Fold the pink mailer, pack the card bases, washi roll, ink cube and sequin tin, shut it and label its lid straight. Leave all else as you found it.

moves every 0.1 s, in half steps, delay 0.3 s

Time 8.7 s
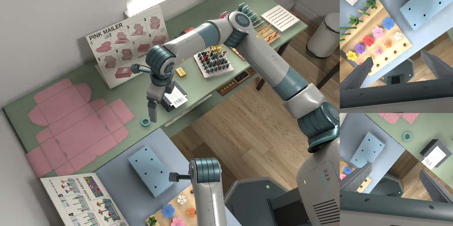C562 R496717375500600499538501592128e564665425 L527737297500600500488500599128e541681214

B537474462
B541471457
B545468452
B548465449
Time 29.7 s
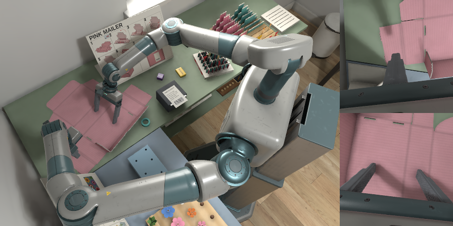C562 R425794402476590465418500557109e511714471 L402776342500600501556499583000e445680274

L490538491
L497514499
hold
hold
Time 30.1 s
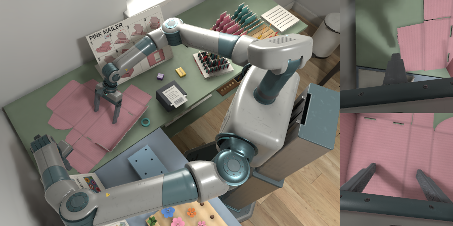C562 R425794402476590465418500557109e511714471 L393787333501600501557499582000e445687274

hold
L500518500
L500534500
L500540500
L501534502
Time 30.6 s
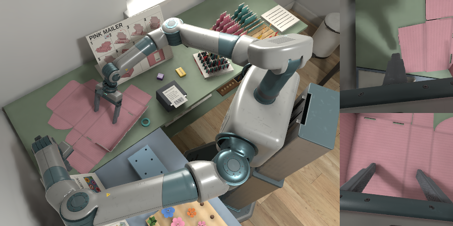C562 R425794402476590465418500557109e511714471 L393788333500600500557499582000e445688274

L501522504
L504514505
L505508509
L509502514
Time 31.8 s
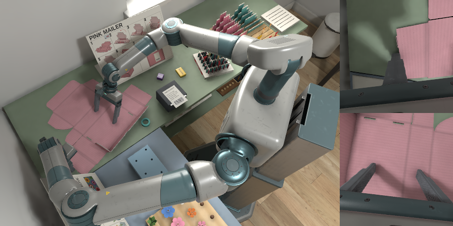C562 R425794402476591465418500557109e511714471 L394795334499600499556501583000e444691276

L526452535e499468509
L531454544e498476511
L536462553e497482516
L540472558
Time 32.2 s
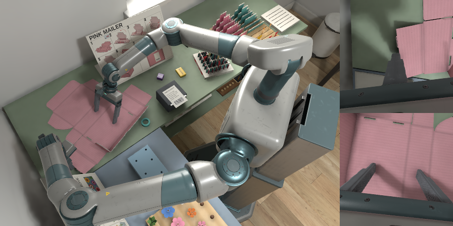C562 R425794402476591465418500557109e511714471 L395789335499600499556501583000e444687276

L540488558
L537498555
L525502540
L514500521
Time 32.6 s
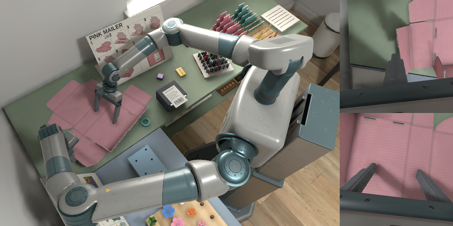C562 R425794402476590465418500557109e511714471 L400780342499600499556501583000e444682277

L497492499
L482482485
L461478504
L441482532
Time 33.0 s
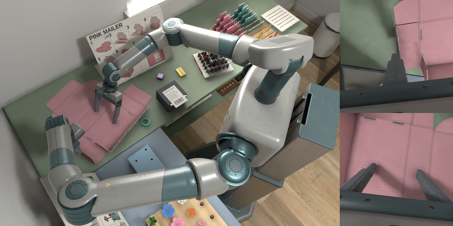C562 R425794402476590465418500557109e511715471 L405779350500600500557500582000e443681281

L427490556
L419498565
L421520565
L433546556
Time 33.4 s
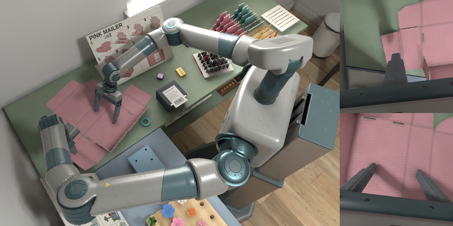C562 R425794402476590465418500557109e511714471 L399776350501600501557499582000e443681283

L456566537e497554584
L479570518
L491550505
L498526501
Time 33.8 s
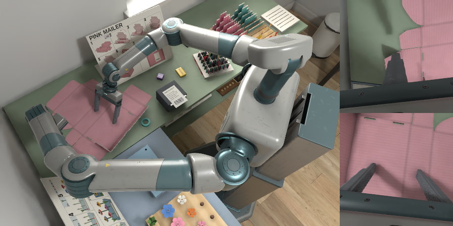C562 R425794402476590465418500557109e511714471 L385778361501600500557499582000e440687301

hold
hold
hold
hold
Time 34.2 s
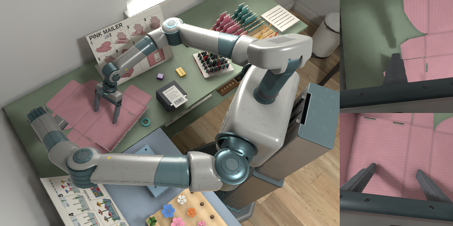C562 R425794402476590465418500557109e511714471 L382787363501600500557499582000e440693307

hold
L500502500
hold
L502502499
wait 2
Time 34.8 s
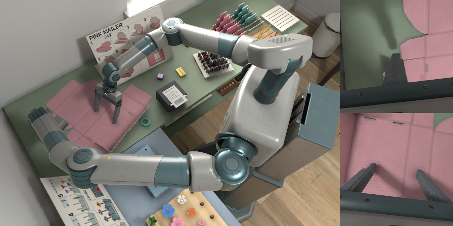C562 R425794402476590465418500557109e511714471 L382788363500600500557500582000e440693307

hold
L500518500
L500536500
L500542500
L501534502
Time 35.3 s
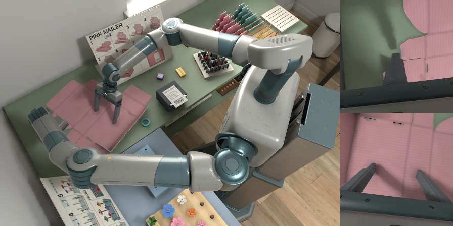C562 R425794402476590465418500557109e511714471 L383788363500600500557500582000e440693307

L501522502
L503514503
L505506509
L509502512
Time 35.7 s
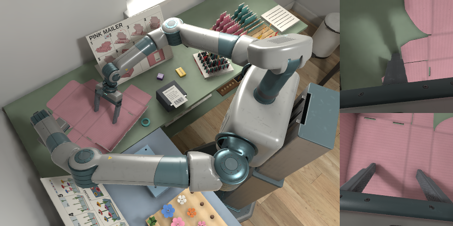C562 R425794402476590465418500557109e511714471 L382794363501600500557500582000e441697308

L512502515
L509500514
L509496512
L509488512
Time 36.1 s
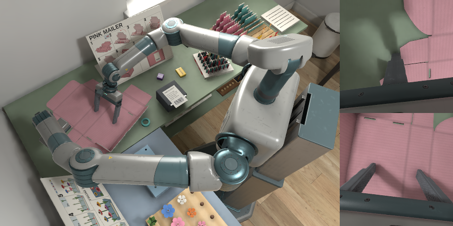C562 R425794402476590465418500557109e511714471 L383795364500600500556500583000e441698309

L511478513
L512468515
L516460520503502497500
L518454525507502495500
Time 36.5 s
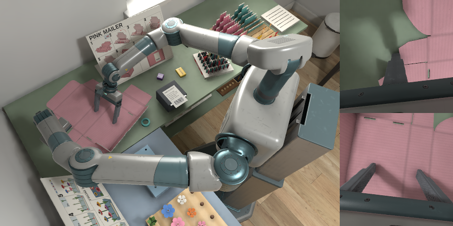C562 R425794402476591465418500557109e511714471 L383795364499600499556501583000e441697309

L526450535516500490500
L531452544522500484500
L539462554529500479500
L543474561530500478500
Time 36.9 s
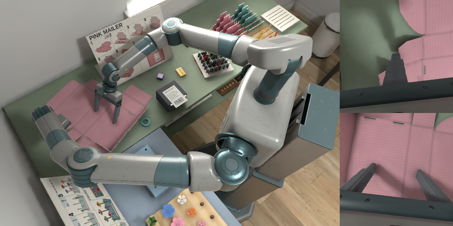C562 R425794402476591465418500557109e511714471 L384788366500600500557500582000e440694308

L545490565532500478500
L545504565530500478500
L543518561522500484500e500532513
L540528558e503520520
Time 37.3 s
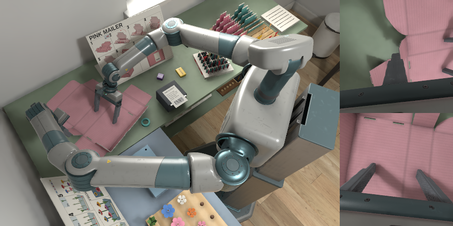C562 R425794402476590465418500557109e511714471 L389779373509599514556483581000e440692304

L538524552505500496500
L533530545
L526542537
L521550529
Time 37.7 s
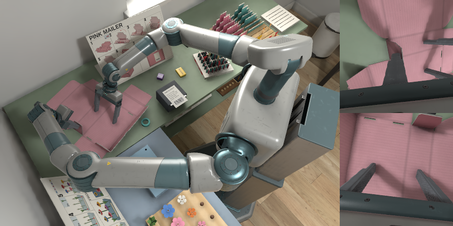C562 R425794402476590465418500557109e511714471 L397781384519594527554467578000e440697305

L512546517
L505534507
L501522502
L501512502
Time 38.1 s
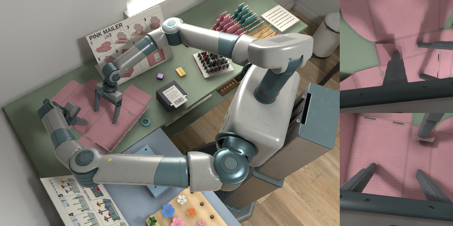C562 R425794402476590465418500557109e511714471 L402788391520594528553466577000e441700309

hold
hold
R505496507 L503474503
R509462512502500499492 L506444506500500500510
